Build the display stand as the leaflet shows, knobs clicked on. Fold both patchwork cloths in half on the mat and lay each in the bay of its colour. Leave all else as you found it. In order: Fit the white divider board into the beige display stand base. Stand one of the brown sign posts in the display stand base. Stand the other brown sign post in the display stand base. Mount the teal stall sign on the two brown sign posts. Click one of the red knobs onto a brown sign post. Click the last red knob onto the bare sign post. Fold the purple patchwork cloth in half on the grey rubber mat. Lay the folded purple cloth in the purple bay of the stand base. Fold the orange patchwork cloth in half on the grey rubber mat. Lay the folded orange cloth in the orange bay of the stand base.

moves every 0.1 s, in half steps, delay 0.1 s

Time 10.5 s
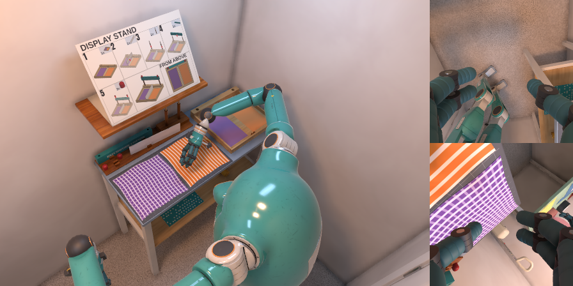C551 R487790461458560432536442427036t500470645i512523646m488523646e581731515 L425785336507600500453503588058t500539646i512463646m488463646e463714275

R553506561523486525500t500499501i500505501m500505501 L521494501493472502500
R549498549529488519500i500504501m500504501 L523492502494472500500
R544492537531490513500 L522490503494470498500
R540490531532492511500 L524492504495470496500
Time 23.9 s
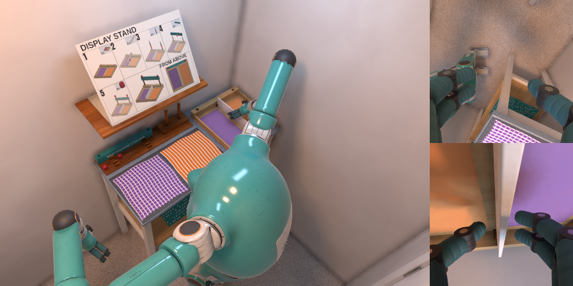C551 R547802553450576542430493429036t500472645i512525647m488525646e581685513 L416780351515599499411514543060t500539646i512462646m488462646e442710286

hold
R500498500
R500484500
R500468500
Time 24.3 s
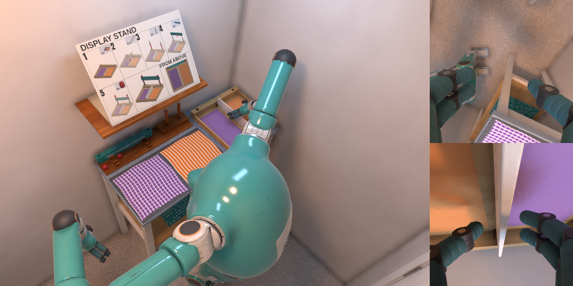C551 R547802553450576542430493429041t500471646i512529646m488529646e581685512 L416780351515599499411514543060t500539646i512462646m488462646e442710286

R499458502
R495458502497500501500
R477466505485504507500
R461472509472510513500
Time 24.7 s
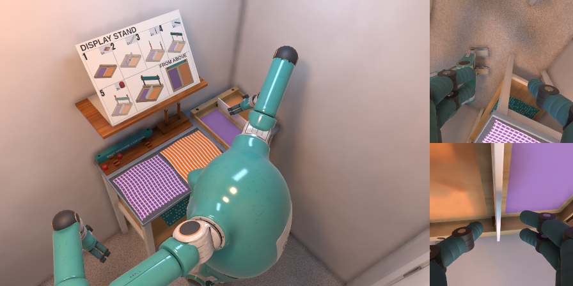C551 R546793554449576541430491429041t500470646i512529646m488529646e580678508 L416780351515599499411514543060t500539646i512462646m488462646e442710286

R455476514467512514500
R452474515465512515500e466492505
R451474512462514516500e447494511
R445476512457514519500e448500516
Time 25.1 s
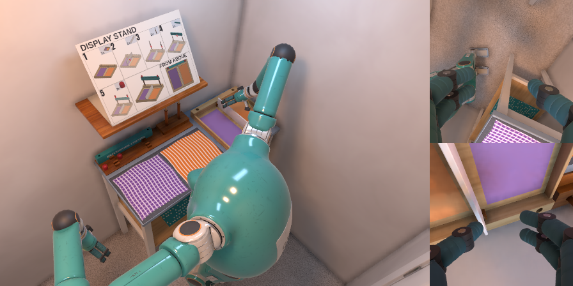C551 R536787556443578526427467441041t500470646i512529646m488529646e576675507 L417780351515599499411514543060t500539646i512462646m488462646e442710286

R440474513453516519500
R442474514449518518500
R445478510449518518500e473524522
R450480510451518519500
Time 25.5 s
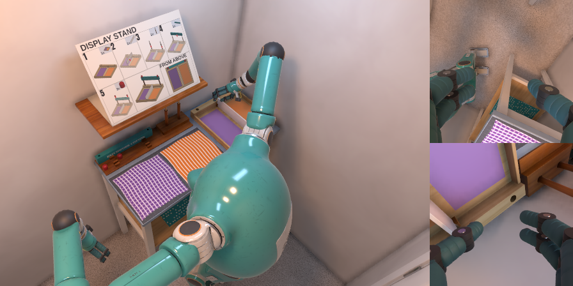C551 R523782558435576505428440466041t500470646i512529646m488529646e567677510 L416780351515599499411514543060t500539646i512462646m488462646e442710286

R454482509449518518500
R459486509450518516500
R463490508450520514500
R466492507450520514500
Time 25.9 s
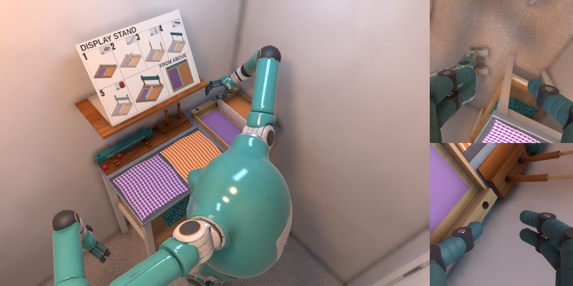C551 R513778560425565487434425502041t500470646i512529646m488529646e566684516 L416780351515599499411514543060t500539646i512462646m488462646e442710286

R471494505450518514500
R471498503451520512500
R472500501451520512500
R472500496450522514500
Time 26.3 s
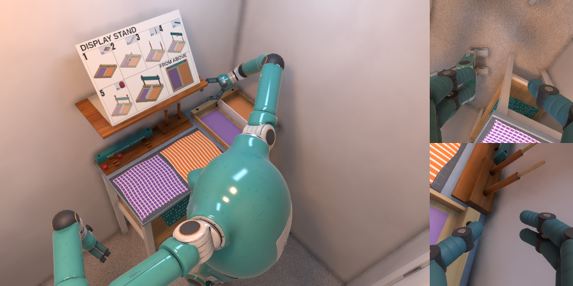C551 R506776560417550476444427539041t500470646i512529646m488529646e573696520 L416780351515599499411514543060t500539646i512462646m488462646e442710286

R472504494450524514500
R470508489453524513500
R470512483453524513500
R467516478453526513500
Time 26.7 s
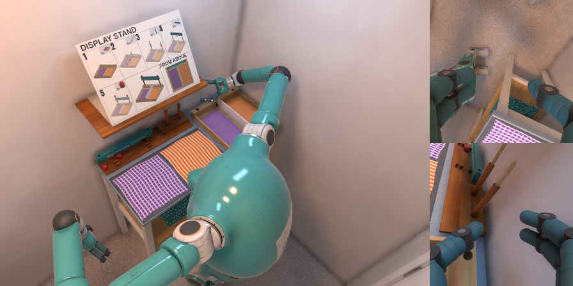C551 R500777558408532476461442572041t500470646i512529646m488529646e584712522 L417780351515599499411514543060t500539646i512462646m488462646e442710286

R469520474455526514500
R470522470456528512500
R471526467456530512500
R471528462457530513500
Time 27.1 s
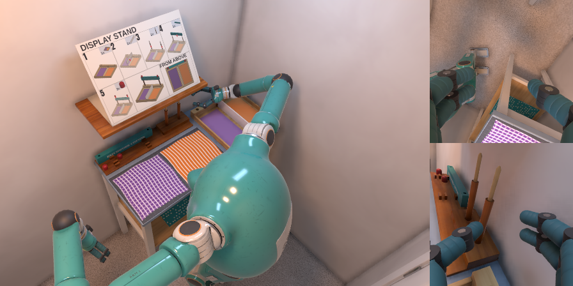C551 R492782552402514489486473595041t500470646i512529646m488529646e591723521 L416780351515599499411514543060t500539646i512462646m488462646e442710286

R471528462458530511500
R475522468465524509500
R481518474474518508500
R488510485485512505500
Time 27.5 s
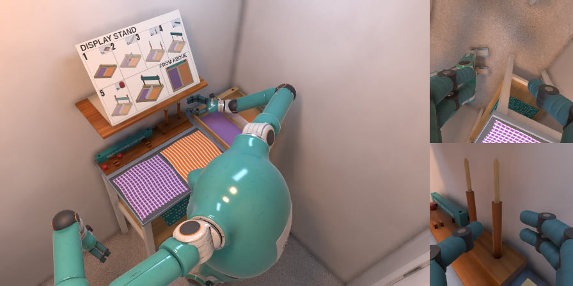C551 R487786546400506504504497600041t500470646i512529646m488529646e595733518 L416780351515599499411514543060t500539646i512462646m488462646e442710286

hold
hold
hold
hold
R484502498
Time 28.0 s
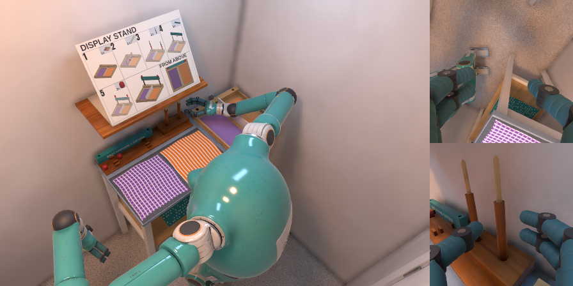C551 R486787544400505507507502600041t500470646i512529646m488529646e597737516 L416780351515599499411514543060t500539646i512462646m488462646e442710286

R469502498
R464502500
R466502501
R468502501
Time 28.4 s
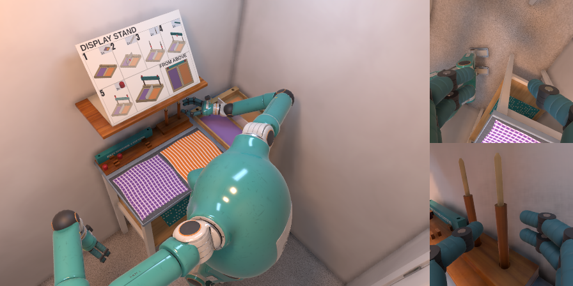C551 R479787544400505507507502600041t500470646i512529646m488529646e594741517 L416780351515599499411514543060t500539646i512462646m488462646e442710286

R472502501
R485500501
R496500501
hold
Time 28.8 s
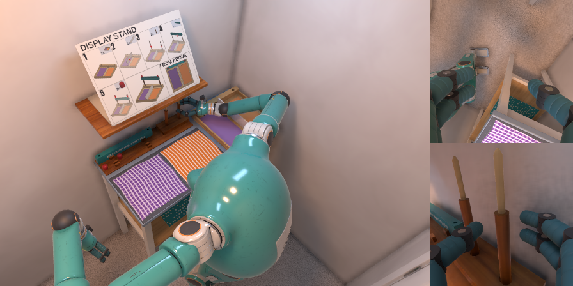C551 R475788544400505507507502600041t500470646i512529646m488529646e592744518 L416780351515599499411514543060t500539646i512462646m488462646e442710286

R500500500
Rt500505500i500496500m500496500
Ri500495500
Rt500506500m500495500
Rt500506500i500495500m500496500
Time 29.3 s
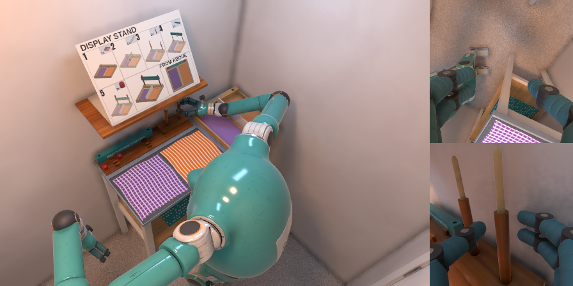C551 R475788544400505507507502600034t500475646i512525646m488526646e592744518 L416780351515599499411514543060t500539646i512462646m488462646e442710286

Rt500506500i500495500m500496500
Rt500506500i500495500m500496500
Rt500506500i500495500m500496500
Rt500506500i500495500m500496500
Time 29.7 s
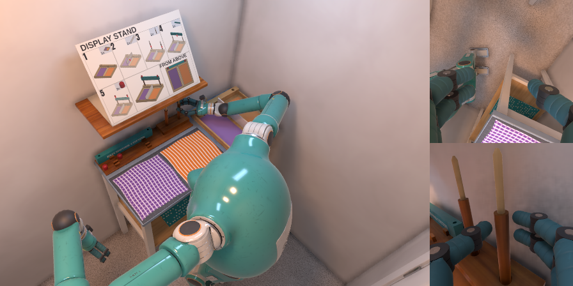C551 R475788544400505507507502600022t500482646i512520646m488521646e592744518 L416780351515599499411514543060t500539646i512462646m488462646e442710286

Rt500506500i500495500m500496500
Rt500506500i500495500m500496500
Rt500501500i500500499m500496500
Rt500502499i500499499m500500501
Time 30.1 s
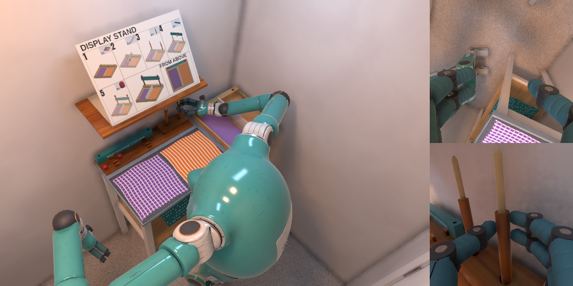C551 R475788544400505507507502600013t500487646i512516647m488517647e592744518 L416780351515599499411514543060t500539646i512462646m488462646e442710286

Rt500509496i500493498m500495498
Rt500516493i500488496m500490496
R500498500t500520490i500484494m500485494
R500484500i500484494
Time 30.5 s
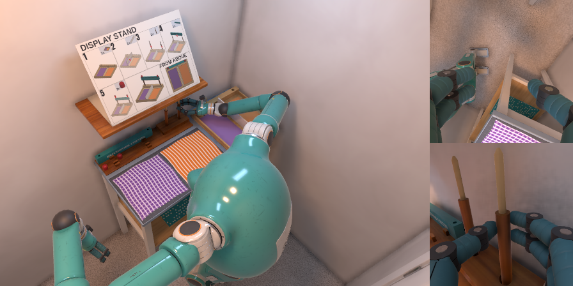C551 R475788544400505507507502600010t500489645i512516646m488516646e592744518 L416780351515599499411514543060t500539646i512462646m488462646e442710286

R500470500
R500466500
R499464502
R500466500
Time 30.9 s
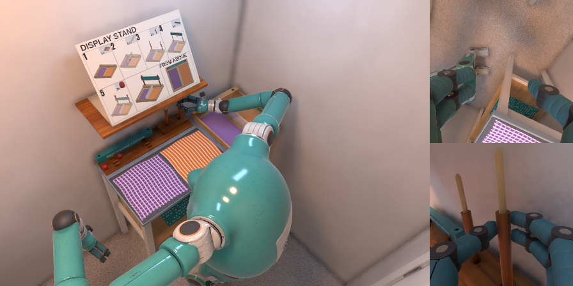C551 R475782545400505507507502600010t500489645i512516646m488516646e593740518 L416780351515599499411514543060t500539646i512462646m488462646e442710286

R500468500
R500482500
hold
hold
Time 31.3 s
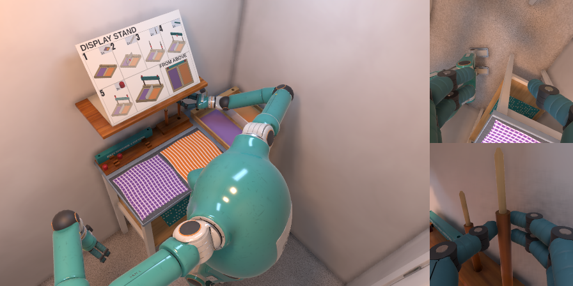C551 R475776544400505507507502600010t500489645i512516646m488516646e594735519 L416780351515599499411514543060t500539646i512462646m488462646e442710286

R522492510504508508500
R544486520510516514500
R561482526513522517500
R568478528512526519500
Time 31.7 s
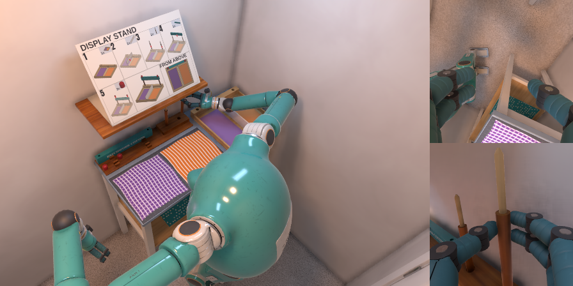C551 R483773548402496517518497598010t500489645i512516646m488516646e601740513 L416780351515599499411514543060t500539646i512462646m488462646e442710286

R568478530512528519500
R564478529512530519500
R560480528510532519500
R555480526506532519500
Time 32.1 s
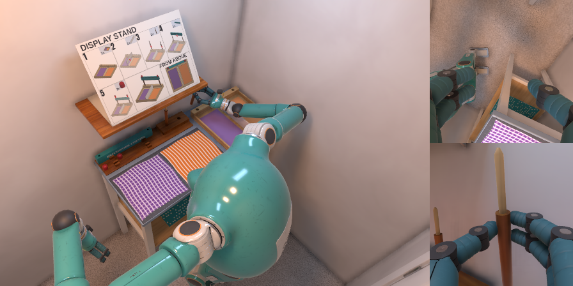C551 R496769555408482535537493593010t500489645i512516646m488516646e610748504 L416780351515599499411514543060t500539646i512462646m488462646e442710286

R550480522504532518500
R546480520505532517500
R541480521503532516500
R538480520500534517500e483582435
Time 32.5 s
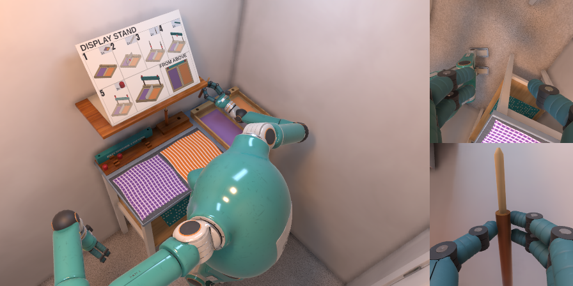C551 R508764560423469556559496580010t500489645i512516646m488516646e615764490 L416780351515599499411514543060t500539646i512462646m488462646e442710286

R536482519498534516500
R535484521499534515500
R536484523498534512500t500517492m500485494
R537488526494536511500e448562456
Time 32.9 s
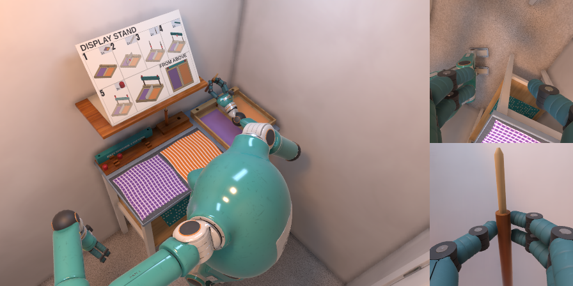C551 R516760565443462573578505563010t500489645i512516646m488516646e608782476 L416780351515599499411514543060t500539646i512462646m488462646e442710286

R538494530493536508500e459540479
R539498535492536506500
R540502542489536500500
R540506544486534497500
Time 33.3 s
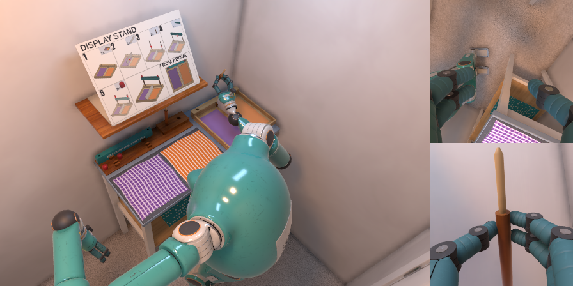C551 R525759573467465588591513539010t500489645i512516646m488516646e599791470 L416780351515599499411514543060t500539646i512462646m488462646e442711286

R536514547484534497500
R536518549483532494500
R533518550479530493500
R535520552477530492500
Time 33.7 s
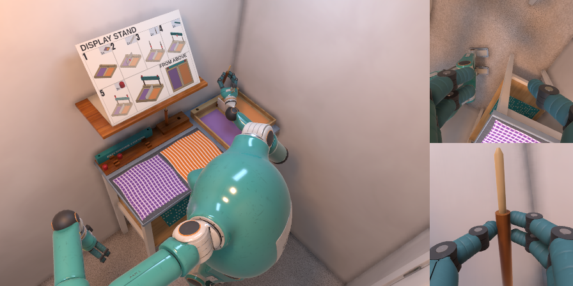C551 R534763583489477597598512514010t500489645i512515646m488516646e596790477 L416780351515599499411514543060t500539646i512462646m488462646e442710286

R535522552478530490500
R535522552478530490500
R533522552479528493500
R531522549479526493500
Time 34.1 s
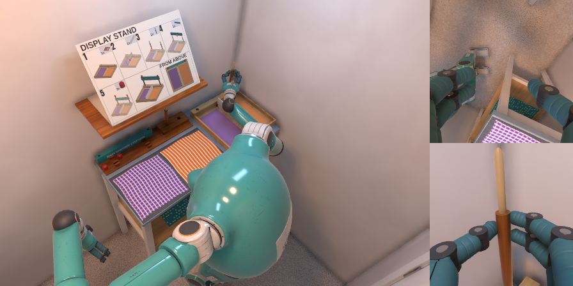C551 R542768595510494599599506490010t500489645i512515646m488516646e592788487 L416780351515599499411514543060t500539646i512462646m488462646e442710286

R523526538484520492500
R513530524491512495500
R507520509496506499500
R504506501
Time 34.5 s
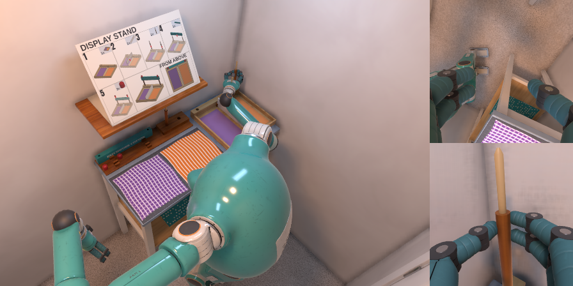C551 R547774602523503597597500477010t500489645i512515646m488516646e585787493 L416780351515599499411514543060t500539646i512462646m488462646e442710286

hold
hold
R496506499499500502500
R497512497499500504500
R497514497
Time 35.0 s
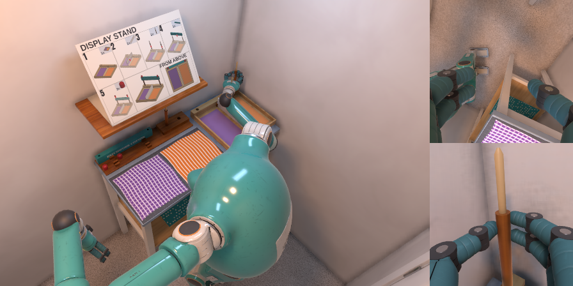C551 R547776602523505597597501477010t500489645i512515646m488516646e585788492 L416780351515599499411514543060t500539646i512462646m488462646e442710286

R498514499
R500516500
R500518500
R500524500
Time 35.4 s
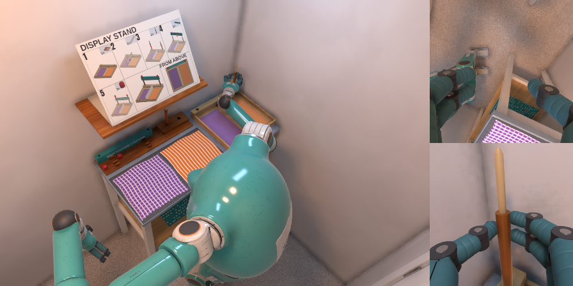C551 R547779602523505597597502477010t500489645i512515646m488516646e584789492 L416780351515599499411514543060t500539646i512462646m488462646e442710286

R500528500
R500532500
R500530500
R500518500
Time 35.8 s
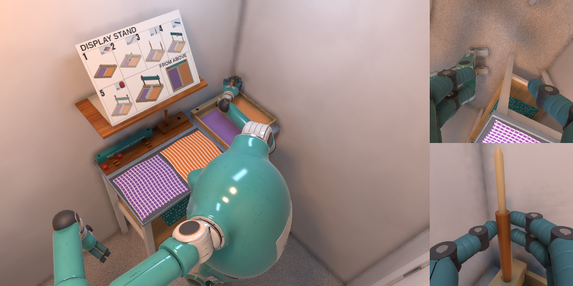C551 R547785602523505597597502477010t500489645i512515646m488516646e583790490 L416780351515599499411514543060t500539646i512462646m488462646e442710286

hold
Rm500484493
hold
Rt500513494i500488496m500488495
Rt500505498i500496499m500496499
Rt500499500i500501500m500501500
Rt500498500i500502500m500502500
Rt500497500i500503500m500503500
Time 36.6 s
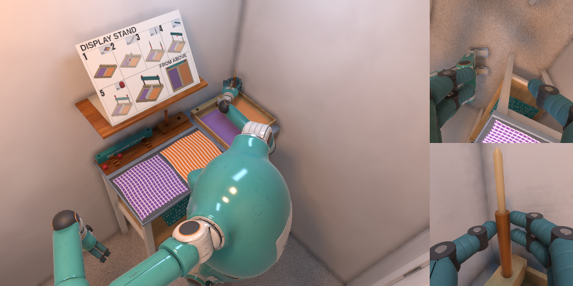C551 R547786602523505597597502477013t500487646i512517647m488517647e583791489 L416780351515599499411514543060t500539646i512462646m488462646e442710286

Rt500496500i500504500m500504500
Rt500486500i500512500m500512500
Rt500485500
Ri500507500m500507500
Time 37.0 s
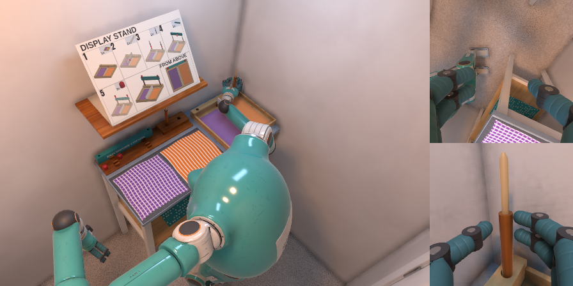C551 R547786602523505597597502477034t500475646i512526647m488527647e583791489 L416780351515599499411514543060t500539646i512462646m488462646e442710286

Ri500503500
hold
hold
R499500496
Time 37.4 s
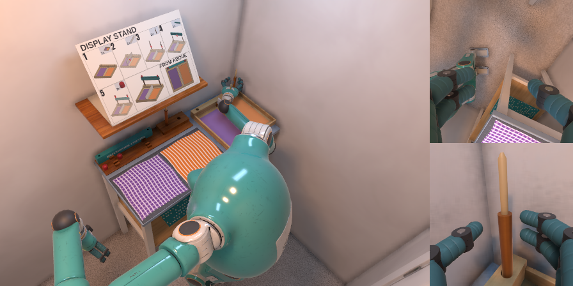C551 R547786602523505597597502477042t500470646i512529647m488529647e583791489 L416780351515599499411514543060t500539646i512462646m488462646e442710286

R496500482
R491500465
R488500456
R483496452500498500500e512506477
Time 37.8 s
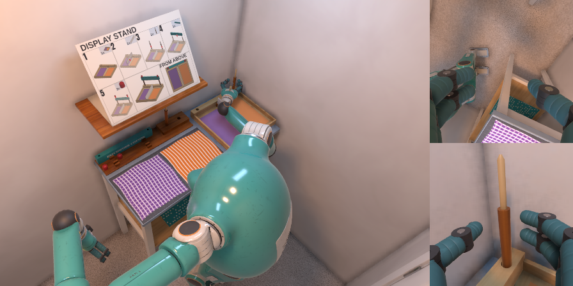C551 R545786597523505597597502477042t500470646i512529647m488529647e583792487 L416780351515599499411514543060t500539646i512462646m488462646e442710286

R466480446503486503500
R447462441505472504500
R436456435506464506500
R433458432506462506500
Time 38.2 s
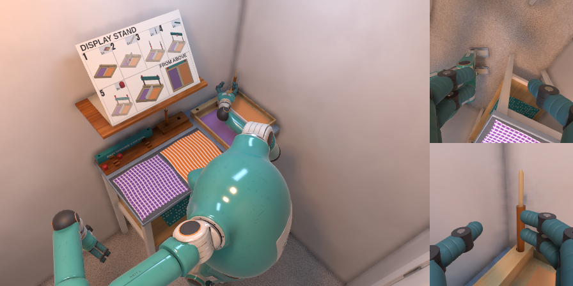C551 R534779582505502600600505494042t500470646i512529647m488529647e590792480 L416780351515599499411514543060t500539646i512462646m488462646e442710286

R430472427507458505500
R430486427508454503500
R431508425507450498500
R433528425508448496500
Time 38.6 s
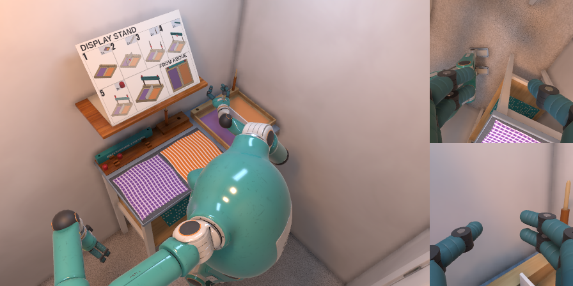C551 R520775568476497597597507524042t500470646i512529647m488529647e597790476 L416780351515599499411514543060t500539646i512462646m488462646e442710286

R434538428506450496500
R432538429506450496500
R428534432504450495500
R426530434502452494500
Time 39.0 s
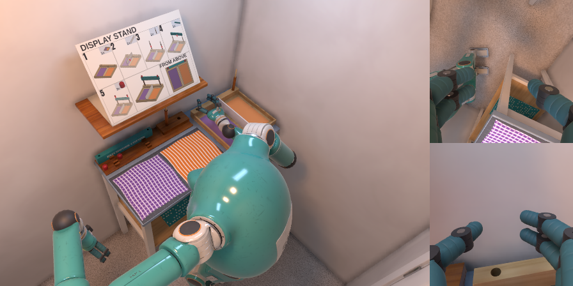C551 R504783552442494581581502558042t500470646i512529647m488529647e604788470 L416780351515599499411514543060t500539646i512462646m488462646e442710286

R421520434498452493500
R420514438496454492500
R418508439496456494500
R416504443494458494500
